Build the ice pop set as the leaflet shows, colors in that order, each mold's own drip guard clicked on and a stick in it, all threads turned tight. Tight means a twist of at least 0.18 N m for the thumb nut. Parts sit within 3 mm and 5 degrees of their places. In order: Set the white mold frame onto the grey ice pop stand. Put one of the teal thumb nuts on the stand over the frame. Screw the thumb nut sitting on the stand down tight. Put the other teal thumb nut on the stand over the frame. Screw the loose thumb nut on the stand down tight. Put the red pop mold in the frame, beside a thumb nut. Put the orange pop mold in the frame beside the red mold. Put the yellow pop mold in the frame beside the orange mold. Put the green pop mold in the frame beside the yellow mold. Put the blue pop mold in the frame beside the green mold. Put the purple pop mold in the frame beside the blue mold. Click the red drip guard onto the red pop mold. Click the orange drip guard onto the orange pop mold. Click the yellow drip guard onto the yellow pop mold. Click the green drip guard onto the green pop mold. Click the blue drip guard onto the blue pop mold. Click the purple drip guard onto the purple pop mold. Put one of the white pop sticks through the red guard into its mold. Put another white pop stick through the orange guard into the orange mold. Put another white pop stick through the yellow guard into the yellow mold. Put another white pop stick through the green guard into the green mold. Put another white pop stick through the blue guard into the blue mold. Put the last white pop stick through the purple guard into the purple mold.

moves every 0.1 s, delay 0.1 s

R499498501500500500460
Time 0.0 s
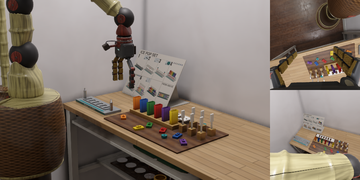C517 R488624677499600500459500591132e405496702

R499497503500500500460
R500495508500500500460
R503497518500497500500
R507501531500493500460
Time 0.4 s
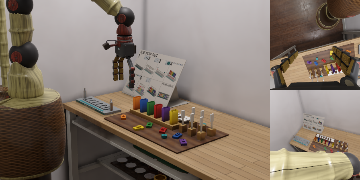C517 R489624680499600500458499591119e405496703

R509507540500488500460
R511511545500483499467
R510513546500480499500
R510514545501479499500
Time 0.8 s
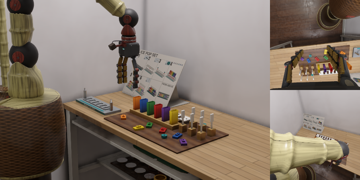C517 R494628697499600499439500579083e409497708

R510515545501479500500
R511516545501479500500
R513516545501479500500
R514515544501479499500
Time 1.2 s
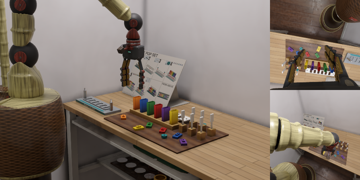C517 R499635716499600499419500558078e417501713

R515515543501479499500
R516515542501479499500
R518516542501479500500
R520516541501479499500
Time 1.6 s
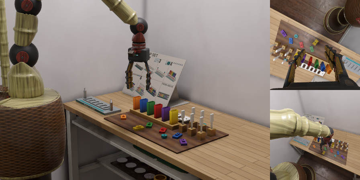C517 R506642733499600499405499532078e426506720

R522515540501479499500
R522515539501480499500
R524515539501480499500
R525516538501479499500
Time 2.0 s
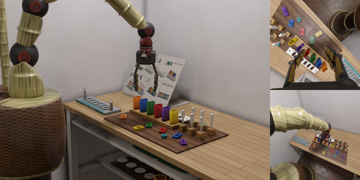C517 R515649749499600499400499504078e436513728

R527515537501479499500
R527515536501479499500
R528516536501479499500
R528517535501479499500
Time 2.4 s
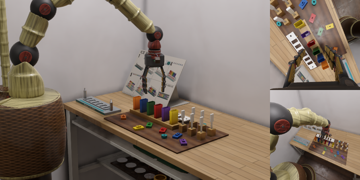C517 R527656765499600499403499475078e447523737

R527520533501479499500
R525523531501479499500
R523527528501481499500
R520530524501483499500
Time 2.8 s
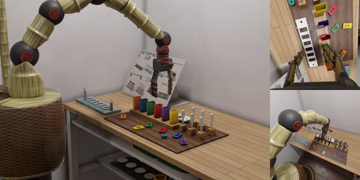C517 R537665778499600499414499448078e457536745

R514531517501488499500
R509528510501493499500
R504521504
R501512500
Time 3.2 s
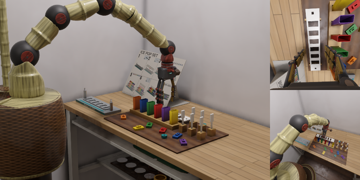C517 R542677783499600499421499438078e462547749

R500505499
hold
hold
R500499499
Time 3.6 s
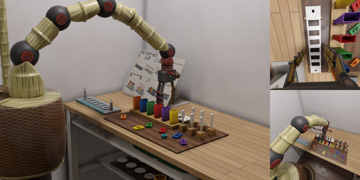C517 R542679784500600500421500439078e463548749

hold
hold
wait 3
R499497498
hold
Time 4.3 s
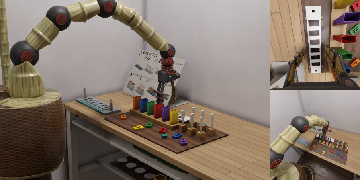C517 R542679784500600500421500439078e463548749

R499497498
hold
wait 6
R500501497500500500496
R502506496
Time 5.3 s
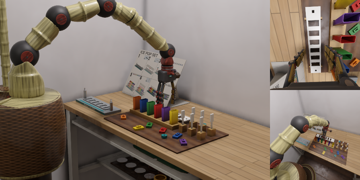C517 R542679783500600500421500439078e463548749

R503512495
R503516495
R502516496
R500515498
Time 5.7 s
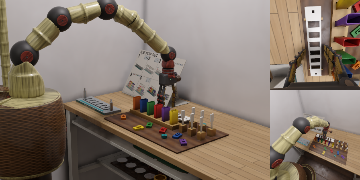C517 R543685782499600500421499439074e465552749

R499510499
R499505499
R499501499
R499500499
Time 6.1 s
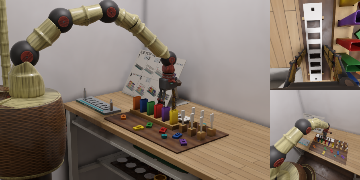C517 R543689782500600500421500439074e466554749

R499499499500500500475
R499499499
hold
hold
